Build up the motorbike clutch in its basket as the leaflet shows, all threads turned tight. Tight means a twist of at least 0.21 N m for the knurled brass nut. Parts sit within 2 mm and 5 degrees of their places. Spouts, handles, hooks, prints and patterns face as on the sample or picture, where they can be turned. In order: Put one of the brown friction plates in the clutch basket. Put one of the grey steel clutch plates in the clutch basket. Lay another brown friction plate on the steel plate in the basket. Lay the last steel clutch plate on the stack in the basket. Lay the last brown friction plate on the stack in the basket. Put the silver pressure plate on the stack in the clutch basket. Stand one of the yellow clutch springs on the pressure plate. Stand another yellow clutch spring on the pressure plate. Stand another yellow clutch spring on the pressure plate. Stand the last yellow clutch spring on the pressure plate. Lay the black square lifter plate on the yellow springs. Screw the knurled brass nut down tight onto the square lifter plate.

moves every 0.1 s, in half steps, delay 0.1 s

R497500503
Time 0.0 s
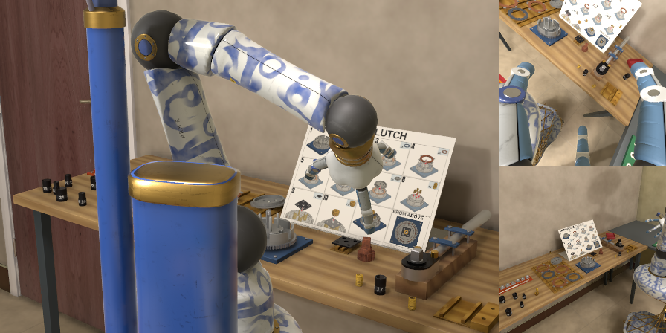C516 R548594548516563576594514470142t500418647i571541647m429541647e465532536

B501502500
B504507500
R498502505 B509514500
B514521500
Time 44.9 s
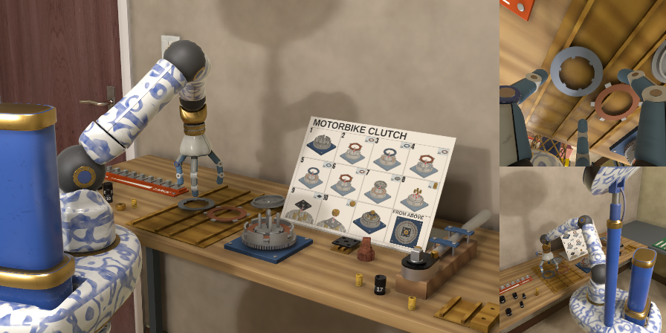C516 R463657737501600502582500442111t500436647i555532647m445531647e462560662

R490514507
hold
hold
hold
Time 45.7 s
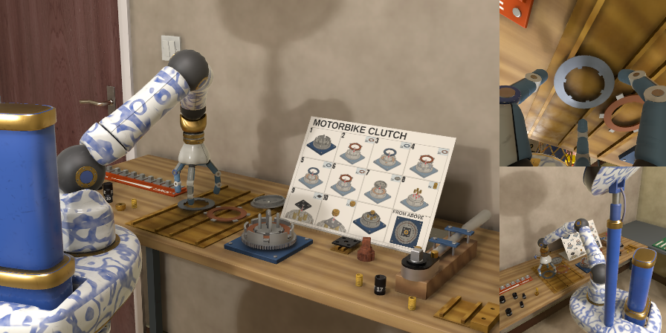C516 R462662739499600501580501441111t500437647i555532646m445531647e462562664

R499530498
R497522499502500499500
R497512497
R497504497
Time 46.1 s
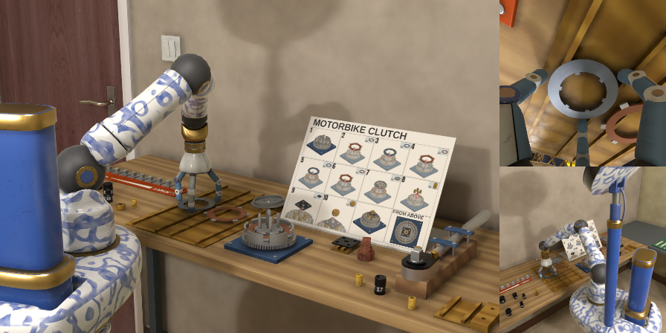C516 R463668739499600502580502440110t500437647i555531646m445531647e463565665

hold
Rt500503499i497498500m501500499
Rt500505499i495497500m503498499
Rt500504500i495497501m504498500
Rt500503500i497498500m505497500
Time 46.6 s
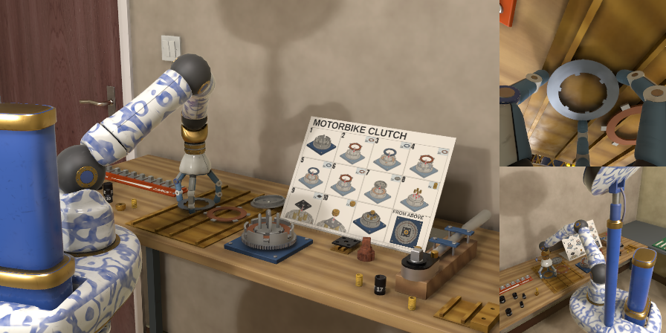C516 R463668739499600502580502440105t500439646i552530646m447531646e463565665

Ri499500500
Rt500498500i499500500m501500500
Rt500502500i494497500m505497500
Ri493496500m506497500
Rt500505500i492495500m508496500
Ri493496500
hold
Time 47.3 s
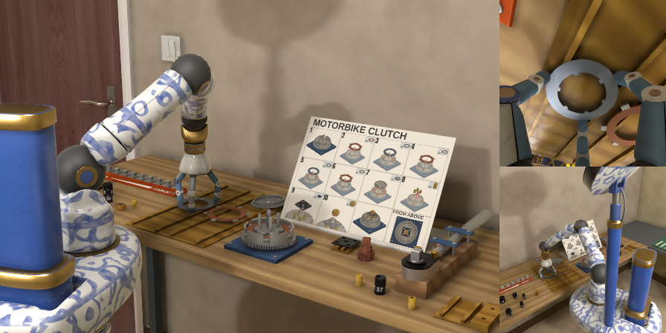C516 R463668739499600502580502440099t500441646i550528646m450529646e463565665

R496500500500502500500
R496500500500506500500
R494502501500512500500e508514503
R492502501500516500500
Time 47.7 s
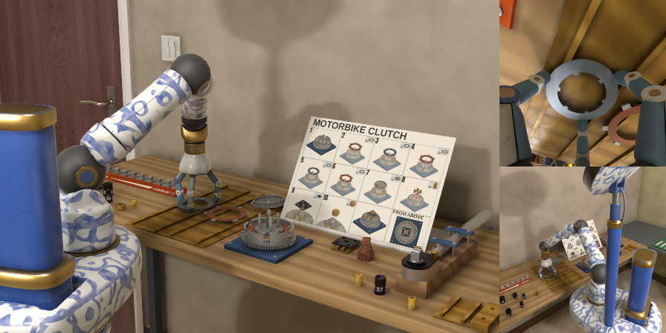C516 R462668739499600502577502436099t500441646i550528646m450529646e463565666

R492500501500514500500
R494500501500508500500t500503500i494498500m505497500
R497500499500504500500t500501500i498499500m502499500
Rt500499500i501500500m499500500
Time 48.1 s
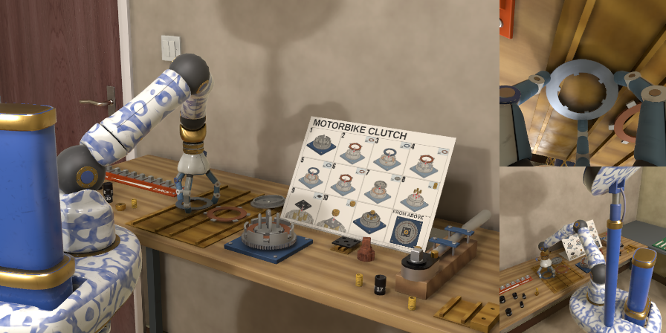C516 R461668739499600502572502431100t500441646i550528646m450529646e463565666

R497502499t500499500i501501500m499501500
Rt500498500i502501500m498501500
Rt500497500i502501500m498502500
Rt500496500i504503500m496503500
Rt500498500m497502500
hold
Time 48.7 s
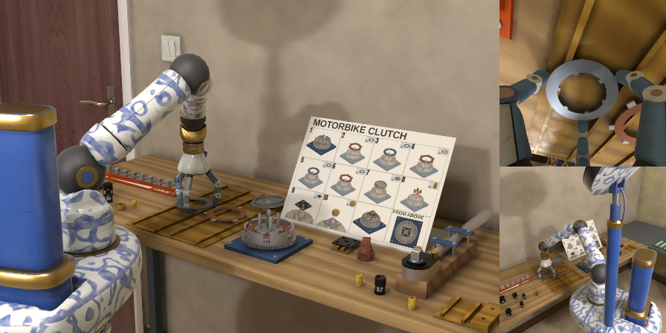C516 R461668739499600502572502431109t500436646i554531646m446531646e463565666

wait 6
R497500499500498500500
R497500499500494500500
R497500499501486497500
R497500497501482497500
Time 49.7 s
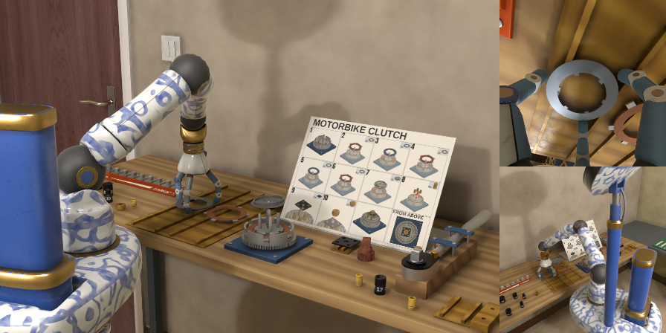C516 R461668740499600502574502432111t500436646i555532646m445532646e463565666

R497500497500480500500
R497502499500480500500
R497502499500486500500
R497502497500492500500
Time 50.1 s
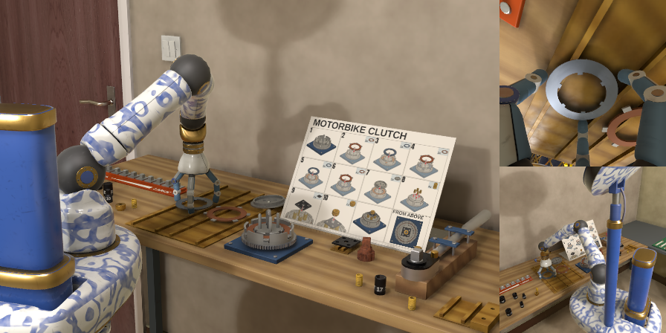C516 R461668740499600502584502445111t500436646i555532646m445532646e463565666

R497500499500496500500
R497500499
hold
hold
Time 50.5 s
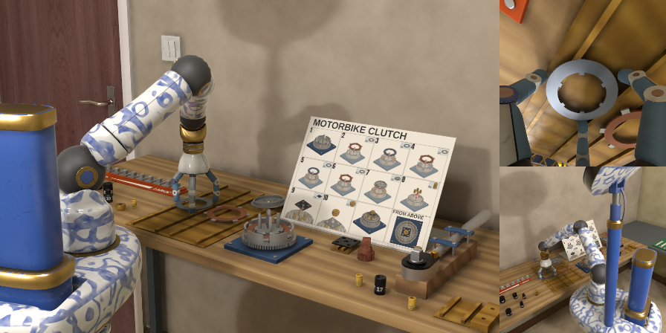C516 R461668740499600502585502447111t500436646i555532646m445532646e464566666

R496502500e513516501
R495504498t500506500i497498500m503498500
R495504498t500507500i495497500m505497500
R496502500499498498500i495497500
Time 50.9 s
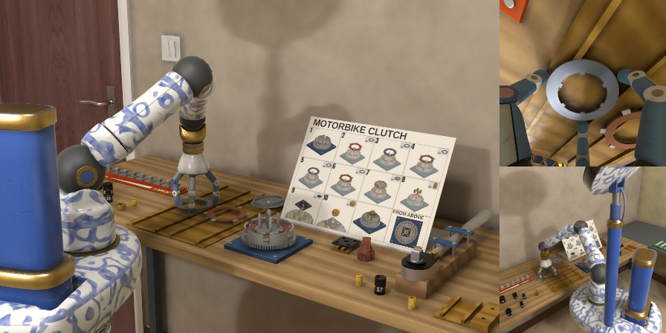C516 R461668739499600502585502447107t500439646i554531646m446531646e464566666

Rt500500501i497498501m503498501
R497500499500500500500t500502501i494496501m507496501
hold
R497502499t500504500i494497500
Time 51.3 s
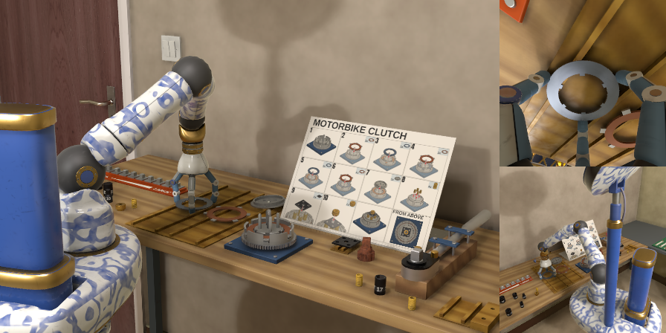C516 R461668740499600501585501448103t500440647i552529647m448530647e464566666

hold
hold
R497490499t500504500
R498476496
R502454490500502500500
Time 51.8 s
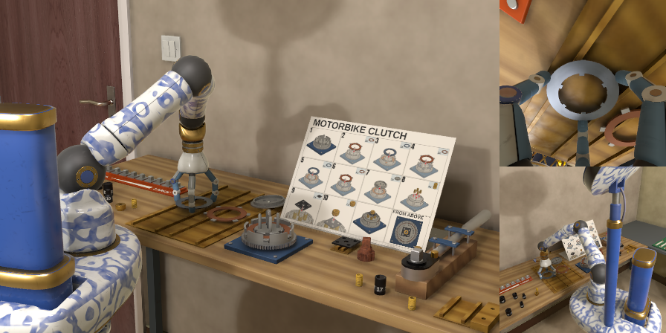C516 R461666739499600501585501448103t500441647i552529647m448530647e463565666

R509436481
R524432461500504500500e508472448
R538438442500504500500e513472435
R547446429500504500500e511474430
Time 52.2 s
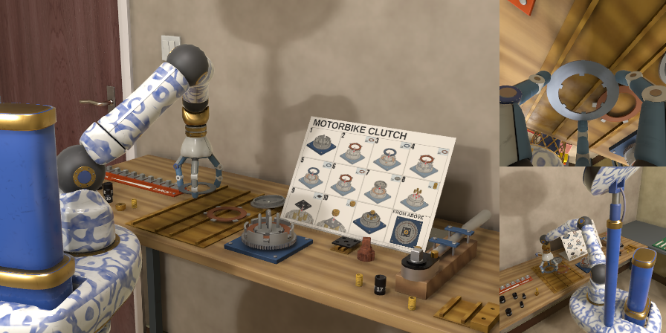C516 R465653734499600501584501446102t500441647i552529647m448530647e463559659

R550456425498504501500e508478433
R553468422497504499500e509484435
R556478419497504499500
R558488418498504501500
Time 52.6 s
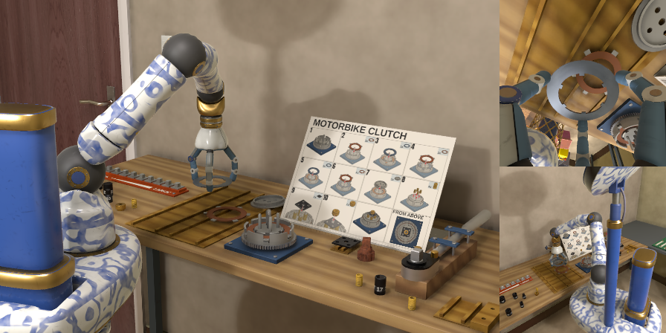C516 R478644717500600501583501444102t500441647i552529647m448530647e462551643

R556496419498504501500
R558500418499504498500e515506445
R555500417500504500500e517510444
R557500416500504500500e513512451
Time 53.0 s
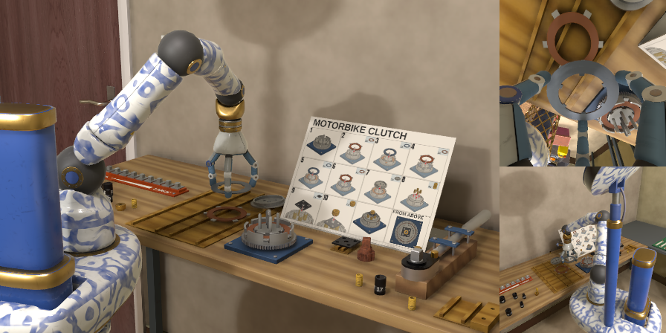C516 R493643697500600501581501441102t500441647i552529647m448530647e462548625

R558500418497504499500e513514455
R556500419497504499500e515516459
R554502419e515518460
R550502425500504500500e515520465
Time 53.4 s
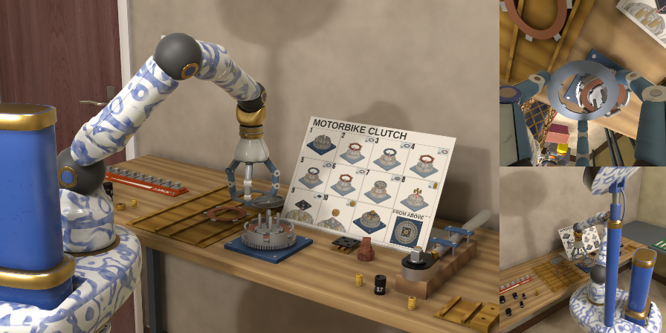C516 R504643681500600500579500439102t500441647i552529647m448530647e462548617

R545502434e518522472
R532504453499502498500e519520483
R516504471i495496500m505496500
R505502487
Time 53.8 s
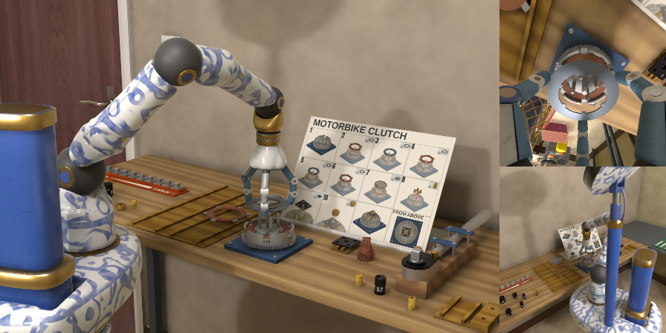C516 R514644668500600500578500437102t500441647i552529647m448530647e462550609

hold
hold
R496500500
R496502500
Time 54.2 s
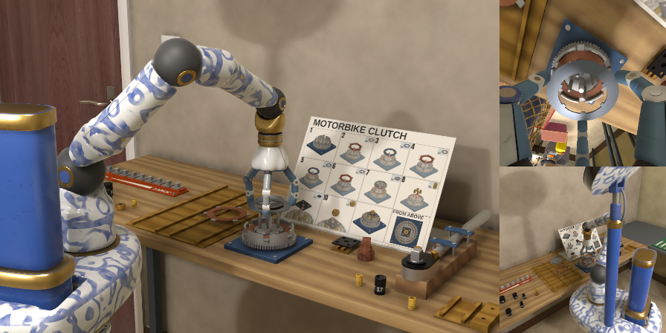C516 R514644668500600500578500437102t500441647i552529646m448529647e462550609

R494512501
R494524501502500499500
R496538500
R495548498502498499500
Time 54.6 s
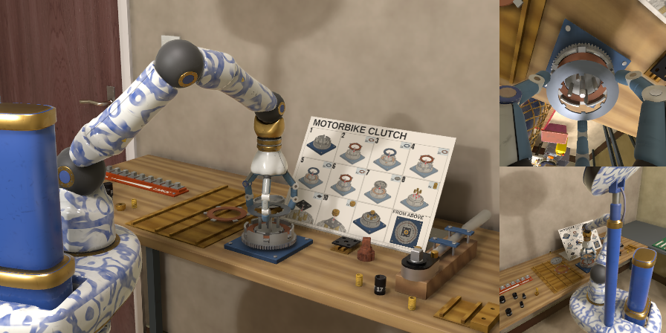C516 R514648668500600501578500437102t500441647i552529646m448529647e463551609

R496540500e531534502
R497528499
R497522497
R495518498t500503500i496498500m504498500
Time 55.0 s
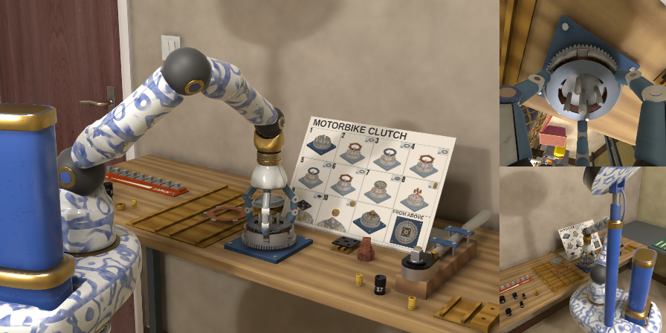C516 R514657668500600501578500438102t500441647i552529646m448529647e466554609

R497510499t500501500i499499500m501499500
Rt500499500i501500500m499500500
R496500500t500499500i501500500m498500500
Rt500498500i502501500
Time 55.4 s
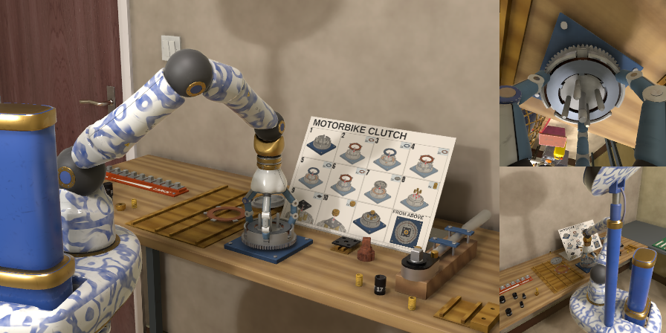C516 R514658668500600501579500438104t500440647i553529646m448530646e467555610

Rt500497500i502501500m497501500
Rt500495500i504502500m495501500
Rt500495500m495501500
Ri504501500m495501500
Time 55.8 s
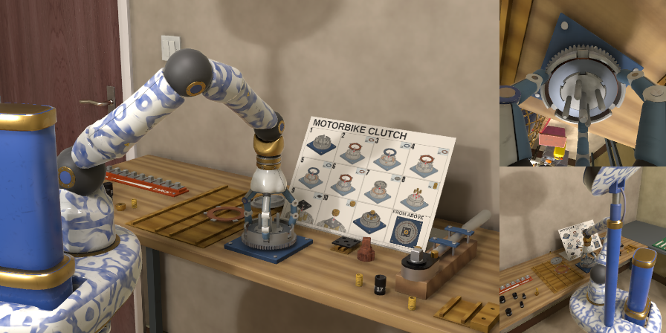C516 R514658668501600501579500438110t500436647i555531647m446532647e467555610

hold
Rt500501500i502500500
Ri500499500m499499500
Ri499499500
Rt500501500i498500500m500499500
Rt500505500i493497501m506497501
R497498497t500506500m507497501
R497488499
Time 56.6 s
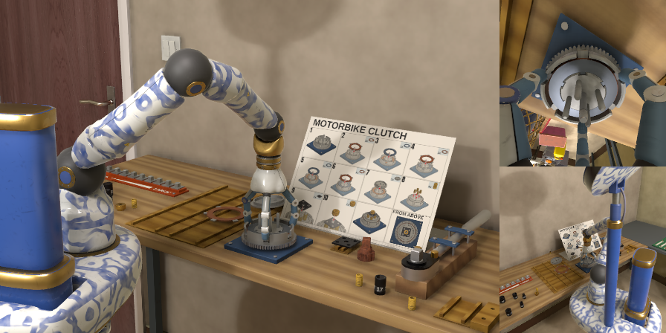C516 R514658668501600501579500438110t500438647i554531647m444533647e467555610

R497472499502500504500t500502500
R495452502507500510500t500493501i505503500m496502500
R492440508512500517500t500483500i517510499m484509499e512516482
R480452529515498520500t500476497i523514496m477513496e522526490
